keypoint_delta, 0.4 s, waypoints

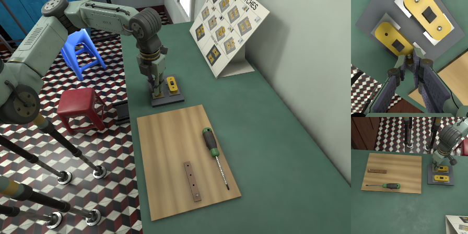R -86 495 498, 1 100 0, 85 0 -53, 12. Camera 552, -2 81 59, 100 2 0

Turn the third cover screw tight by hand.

R506501500508501476491501524
